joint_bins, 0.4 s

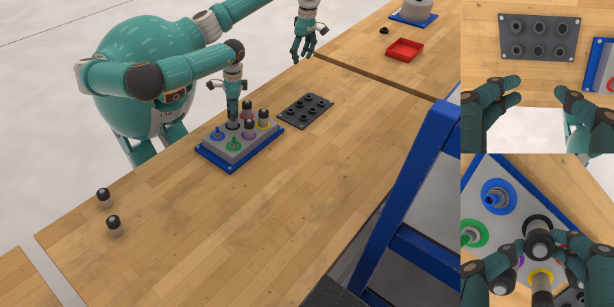R joints 132 34 -84 102 111 -80 -42, 376 70 964, -3 2 -100, -73 68 4, 25, tips 0 -21 144, 12 22 146, -12 21 146. L joints 131 101 -85 108 -67 104 -52, 418 374 1072, -1 0 -100, 3 -100 0, 40, tips 0 29 145, 12 -28 147, -12 -27 146. Torso joints 408. Base. Camera 1052 -603 1700, -52 50 -70, 71 71 -2

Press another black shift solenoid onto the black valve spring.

125 127 126 128 124 130 129 20 128 129 126 128 129 129 128 128 128 128 128 128 127 128 128 127 81 128 128 128 128 128 128 128 128 128 128 128 128 128
